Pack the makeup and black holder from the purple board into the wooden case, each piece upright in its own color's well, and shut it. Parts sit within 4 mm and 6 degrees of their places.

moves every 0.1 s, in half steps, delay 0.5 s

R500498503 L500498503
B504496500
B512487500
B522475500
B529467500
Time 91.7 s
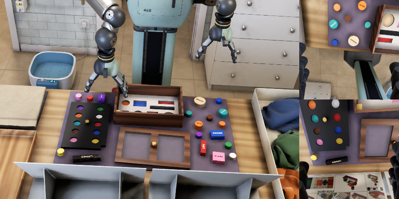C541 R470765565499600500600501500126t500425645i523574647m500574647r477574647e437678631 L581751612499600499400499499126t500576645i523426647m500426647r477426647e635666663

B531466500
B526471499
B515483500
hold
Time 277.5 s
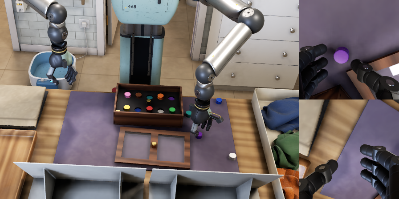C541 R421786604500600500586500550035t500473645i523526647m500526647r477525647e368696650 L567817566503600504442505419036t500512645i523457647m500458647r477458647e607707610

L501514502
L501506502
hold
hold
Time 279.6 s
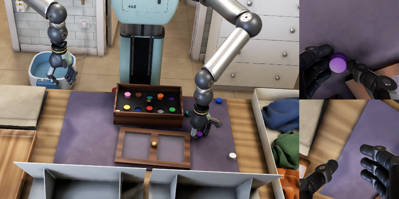C541 R421786604500600500586500550035t500473645i523526647m500526647r477525647e368696650 L567824566503600504442505419024t500505644i523464647m500463646r477463647e606711610

L454442595500460500500e518478514
L448452601500456500500e502464506
L447464602502456499500e488464497
L448480604502456499500e484486492
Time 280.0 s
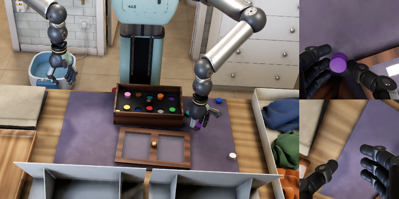C541 R421786604500600500586500550035t500473645i523526647m500526647r477525647e368696650 L564812571502600504449504414024t500505644i523464647m500463646r477463647e610707612

L451498602502456499500e479508486
L460520583503464500500e478522481
L472540559501474502500
L485552536501484502500
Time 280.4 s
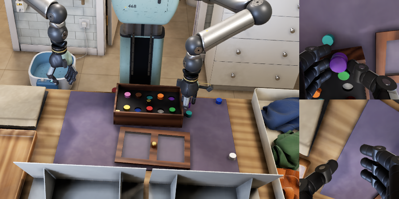C541 R421786604500600500586500550035t500473645i523526647m500526647r477525647e368696650 L552800594501600504481504402024t500505644i523464647m500463646r477463647e613698615

L494546515
L499528506
hold
hold
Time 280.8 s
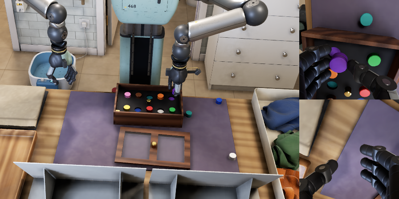C541 R421786604500600500586500550035t500473645i523526647m500526647r477525647e368696650 L542804612500600504508504400024t500505644i523464647m500463646r477463647e609702612

hold
L501502502
L500506500
L501508502
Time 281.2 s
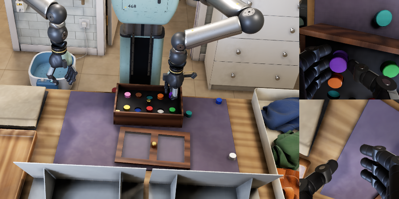C541 R421786604500600500586500550035t500473645i523526647m500526647r477525647e368696650 L542811614500600505511505401024t500505644i523464647m500463646r477463647e607707610

L501508502
L501508502
L501506502
hold
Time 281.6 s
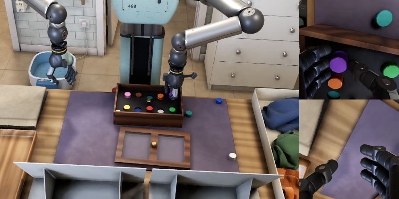C541 R421786604500600500586500550035t500473645i523526647m500526647r477525647e368696650 L541812614499600505510505401024t500505644i523464647m500463646r477463647e607708610

Lt500500498m500501500
Lt500500497m500502500
Lt500501497m500503500
Lt500506501i500493500m500498500r500496500
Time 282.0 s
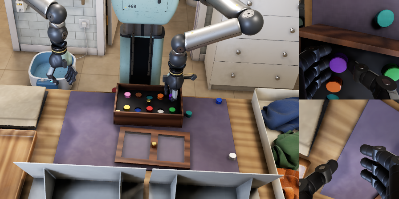C541 R421786604500600500586500550035t500473645i523526647m500526647r477525647e368696650 L542813613500600504510504401023t500504643i523464647m500463647r477463647e607709610

Lt500511505i500489500m500495500
Lt500511507i500485500m500491500
Lt500506505i500489499m500495500
Lt500505505i500500499m500499500
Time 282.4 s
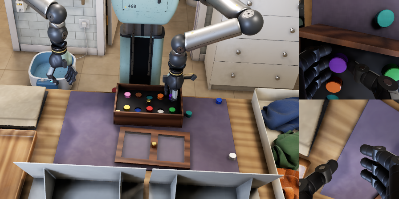C541 R421786604500600500586500550035t500473645i523526647m500526647r477525647e368696650 L542813613500600505510505401025t500505642i523464647m500463647r477463647e607709610

L501504502t500504504i500506500m500503500r500499500
Li500511500
Lt500505502i500509500
Lt500505501
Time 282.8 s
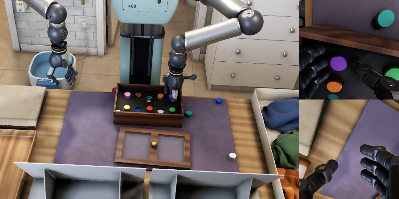C541 R421786604500600500586500550035t500473645i523526647m500526647r477525647e368696650 L541813614499600504510504401035t500509644i523454647m500456647r477460647e607709610

Lt500506500
Lt500506499
Lt500507499
hold
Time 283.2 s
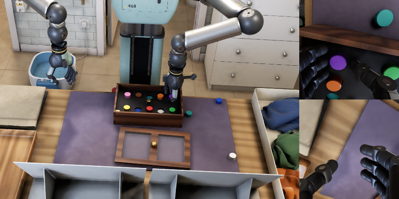C541 R421786604500600500586500550035t500473645i523526647m500526647r477525647e368696650 L541812613500600504510504401032t500508646i523462647m500459647r477459647e607708610

L501498502t500520502i500510500m500515500r500515500
L504476502t500522502
L510454503t500522501i500509500
L525446506499496498500t500508500m500508499
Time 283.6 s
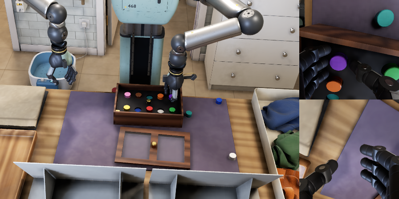C541 R421786604500600500586500550035t500473645i523526647m500526647r477525647e368696650 L541813614500600504510504401033t500509644i523464647m500459647r477459647e607709610

L547450512499494498500t500499500m500503500
L577468520497492500500t500496500m500501500e578478557
L601492524497490500500e599492578
L613512528497488500500e601508594
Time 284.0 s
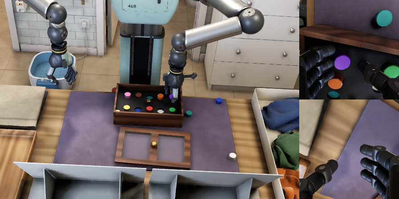C541 R421786604500600500586500550035t500473645i523526647m500526647r477525647e368696650 L542808614499600504511505401039t500528645i523472647m500471647r477472647e609706611

L620524530497488500500
L617534530497488500500
L612540529499488498500
L602540526499488498500
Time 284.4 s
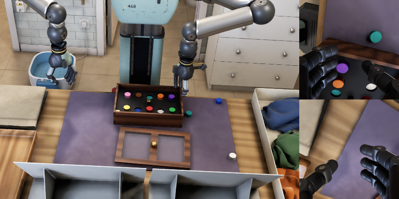C541 R421786604500600500586500550035t500473645i523526647m500526647r477525647e368696650 L554801617500600503515503401037t500529645i523474647m500474647r477474647e618701618

L588538521499490498500
L565532516498492497500
L544526512
L522514506499498498500
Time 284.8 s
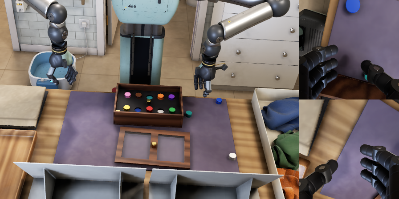C541 R421786604500600500586500550035t500473645i523526647m500526647r477525647e368696650 L582809623499600501525501403036t500528645i523474647m500474647r477474647e644708650

hold
hold
L500498503
hold
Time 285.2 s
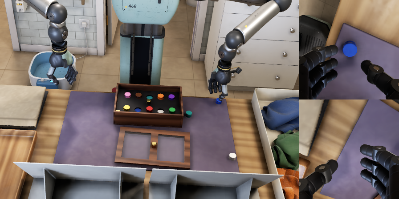C541 R421786604500600500586500550035t500473645i523526647m500526647r477525647e368696650 L597816627500600500531500405036t500528645i523474647m500474647r477474647e649712667

L500506503
L498516504
L497522502501500502500
L498524501
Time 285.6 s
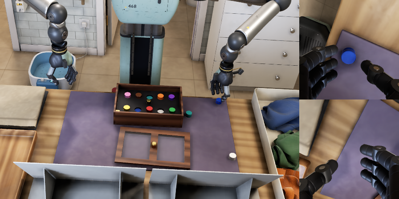C541 R421786604500600500586500550035t500473645i523526647m500526647r477525647e368696650 L598817627500600500531500405036t500528645i523474647m500474647r477474647e650713668

L500520503
L500514503
hold
L500502503
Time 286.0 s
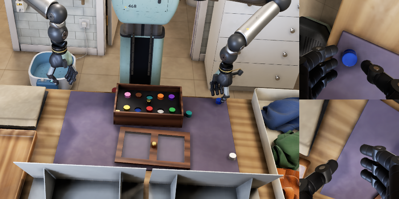C541 R421786604500600500586500550035t500473645i523526647m500526647r477525647e368696650 L598820628500600500532500405036t500528645i523474647m500474647r477474647e649713667

hold
hold
L500498500t500493500i500508500m500508500r500508500
hold
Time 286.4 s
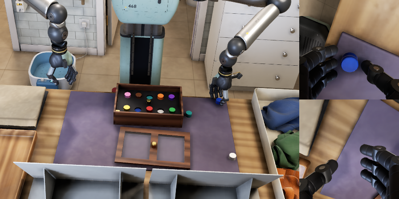C541 R421786604500600500586500550035t500473645i523526647m500526647r477525647e368696650 L598823628500600501532501405036t500528645i523474647m500474647r477474647e649714665

hold
hold
Lt500497500m500504499
Lt500495500m500506499
Lt500494500m500507498
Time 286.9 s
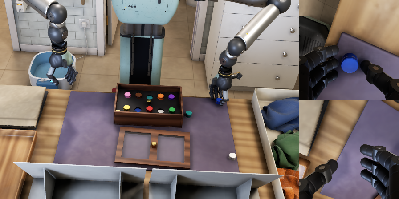C541 R421786604500600500586500550035t500473645i523526647m500526647r477525647e368696650 L598823628500600500532500405030t500525645i523477647m500477647r477477647e649714665

Lt500494499m500509497
Lt500493498m500510496
Lm500511496
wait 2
L496474501
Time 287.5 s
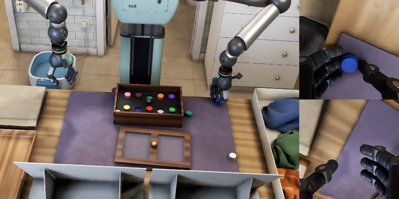C541 R421786604500600500586500550035t500473645i523526647m500526647r477525647e368696650 L598823628500600500531500405023t500522646i523482647m500481647r477482647e649714665

L486448498498502501500
L462436489498508501500
L433436480500516500500
L409444468500520497500
L396456465502522499500
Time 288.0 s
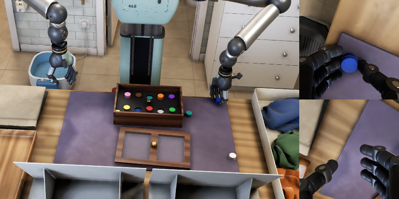C541 R421786604500600500586500550035t500473645i523526647m500526647r477525647e368696650 L598823628500600501532501405023t500521646i523482647m500481647r477482647e649714666

L385464464500526500500
L382472466498526501500e408470371
L385480466501526502500e394462382
L386482465501526502500e392470399
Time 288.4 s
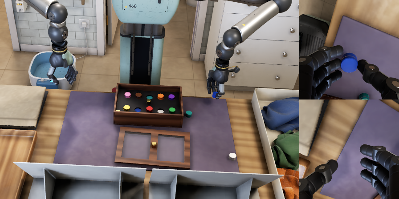C541 R421785604500600500587500550035t500473645i523526647m500526647r477525647e368696650 L587810624499600500524500403023t500521646i523482647m500481647r477482647e645709653

L382488463498526501500e386484411
L384492465498526501500e389494426
L384496465501526502500e386498438
L385500466501526502500e387502450
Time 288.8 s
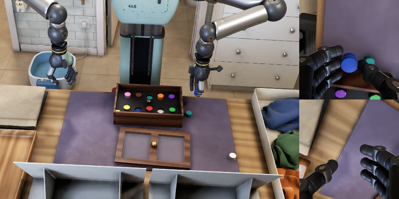C541 R421786604500600500586500550035t500473645i523526647m500526647r477525647e368696650 L566803617500600500508500400023t500521646i523482647m500481647r477482647e632705631

L382506466500526503500e384496459
L388512467498526501500e380484470
L406520471498522501500e396494481
L423528478498518501500
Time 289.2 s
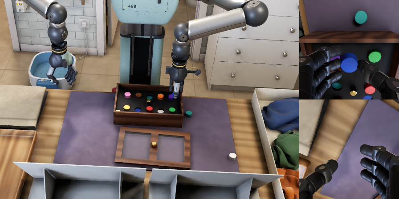C541 R421786604500600500586500550035t500473645i523526647m500526647r477525647e368696650 L538800607500600500485500401023t500521646i523482647m500481647r477482647e601700608

L452534486498512501500
L478536494
L496524498
hold
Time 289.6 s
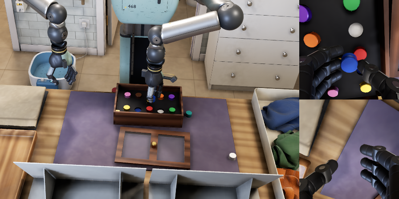C541 R421786604500600500586500550035t500473645i523526647m500526647r477525647e368696650 L513803599500600500467500406023t500521646i523482647m500481647r477482647e576699601

hold
hold
L501500502
L501502502
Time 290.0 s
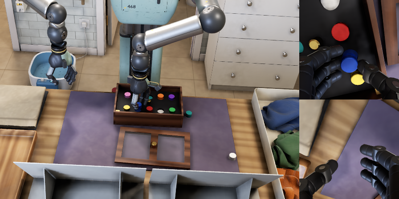C541 R421786604500600500587500550035t500473645i523526647m500526647r477525647e368696650 L503809596500600500460500408023t500521646i523482647m500481647r477482647e568703600

L503506500
L503506500
L501506502
L501506502
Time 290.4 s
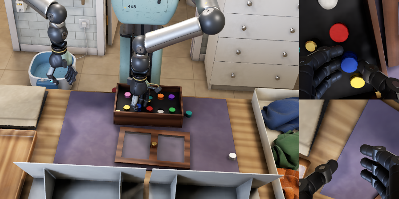C541 R421786604500600500586500550035t500473645i523526647m500526647r477525647e368696650 L503810596500600500460500408023t500521646i523482647m500481647r477482647e568704599

hold
L502500503
Lt500500499m500502500
Lt500500498m500503499
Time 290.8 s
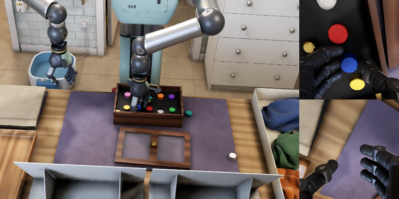C541 R421786604500600500587500550035t500473645i523526647m500526647r477525647e368696650 L503812595500600500460500408023t500521646i523482647m500481647r477482647e567705599

hold
Lt500499500m500502499
Lt500499501m500499500
Lt500499501i500499500r500499500
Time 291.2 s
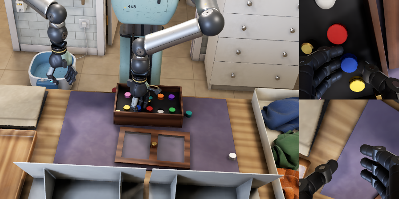C541 R421786604500600500586500550035t500473645i523526647m500526647r477525647e368696650 L503812595500600500460500408023t500522646i523482647m500481647r477482647e567705599

Lt500500501i500498500m500499500r500498500
Lt500501500m500499500
Lt500503500i500496500m500497500r500496500
L501496502t500507500i500494500m500494500r500493500
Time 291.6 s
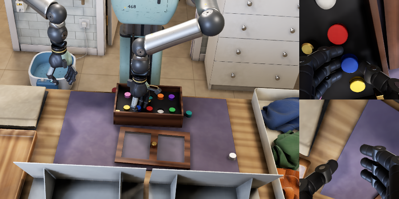C541 R421786604500600500586500550035t500473645i523526647m500526647r477525647e368696650 L503813595500600500460500408025t500523645i523482647m500480647r477482647e567705599

L501488502t500507500i500494500m500496500
L503474500t500504500
L509460498500502500500
L528454487500508500500t500499500
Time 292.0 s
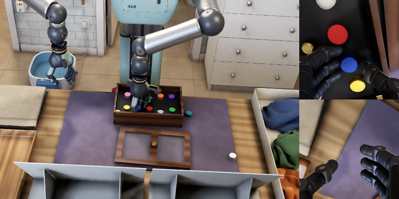C541 R421786604500600500586500550035t500473645i523526647m500526647r477525647e368696650 L503813595500600500460500408027t500523645i523480647m500478647r477480647e568705599

L549458476501514502500
L574468459501520502500
L594480449500526500500e572470516
L604494445500528500500e572478519
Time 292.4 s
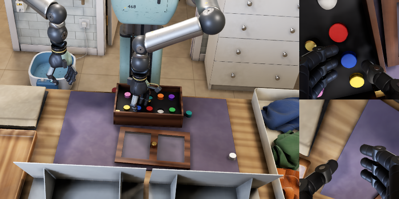C541 R421786604500600500586500550035t500473645i523526647m500526647r477525647e368696650 L504807595500600500460500408037t500529646i523474647m500474647r477474647e569702600

L606500441500528500500e568484521
L604508442500528500500
L606510441500530500500
L607514442500530500500
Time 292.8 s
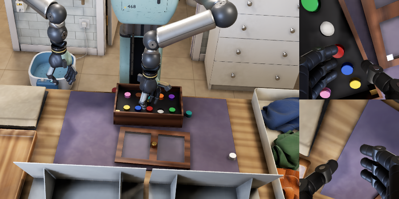C541 R421786604500600500586500550035t500473645i523526647m500526647r477525647e368696650 L518801587499600500447500415036t500528646i523474647m500474647r477474647e583695602

L607516442498528501500
L604518442498528501500e541522514
L604520442499530498500e536536511
L605522444499530498500e525540506
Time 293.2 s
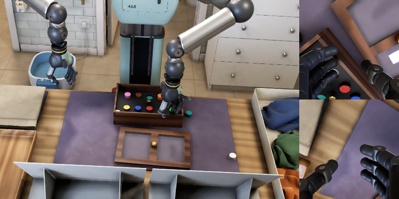C541 R421786604500600500586500550035t500473645i523526647m500526647r477525647e368696650 L541802574499600501430500429036t500528646i523474647m500474647r477474647e597693607

L602524443498528501500e518542504
L601526444498528501500e507538500
L602528446500528500500e497538492
L592526449500526500500e484536485
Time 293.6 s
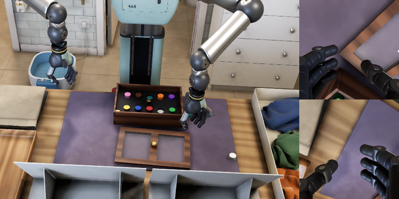C541 R421786604500600500586500550035t500473645i523526647m500526647r477525647e368696650 L565806561500600501416500446036t500528646i523474647m500474647r477474647e606697611

L579522456497524500500e475530486
R500498503e500498497 L560518467497518500500e475532486
L545516476499512498500e472534486
L523512490e480530493
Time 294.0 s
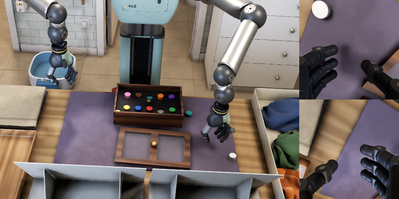C541 R421786604500600500586500550035t500473645i523526647m500526647r477525647e368696650 L584811550499600501408500462036t500528646i523474647m500474647r477474647e609703612

Le489512496
L501498504
hold
hold
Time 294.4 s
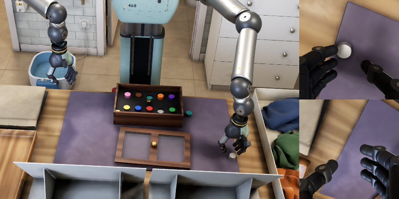C541 R421786604500600500586500550035t500473645i523526647m500526647r477525647e368697650 L601817541500600501403500478036t500528646i523474647m500474647r477474647e604712609

hold
L500504500498502501500
L501512502
L502520503
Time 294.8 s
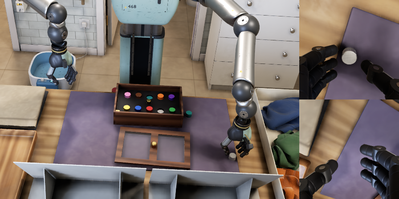C541 R421786604500600500586500550035t500473645i523526647m500526647r477525647e368697650 L602817540500600501402500478036t500528646i523474647m500474647r477474647e604713609

L500522503
L500518503
L501512502
hold
hold
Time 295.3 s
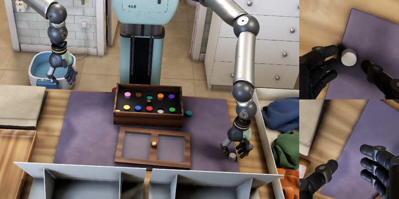C541 R421786604500600500586500550035t500473645i523526647m500526647r477525647e368697650 L602819540500600500402500479036t500528646i523474647m500474647r477474647e603715608

L501498504
hold
hold
hold
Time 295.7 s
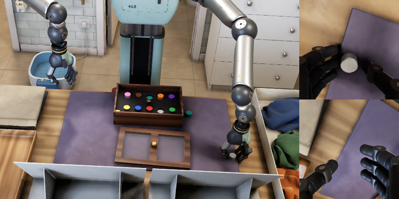C541 R421786604500600500586500550035t500473645i523526647m500526647r477525647e368697650 L602822540500600500402500479036t500528646i523474647m500474647r477474647e602717608

Lt500493500i500508500m500508500r500508500
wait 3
Lt500497499m500504499
Lt500495498m500506498
Lt500494497m500507497
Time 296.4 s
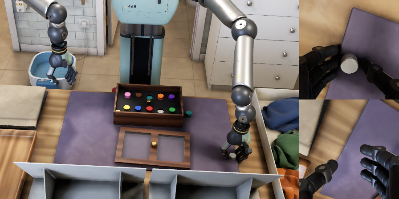C541 R421786604500600500586500550035t500473645i523526647m500526647r477525647e368697650 L602822540500600500402500479030t500525646i523477647m500477647r477477647e602717608

Lt500494496m500508496
Lt500494497m500509496
Lm500510496
hold
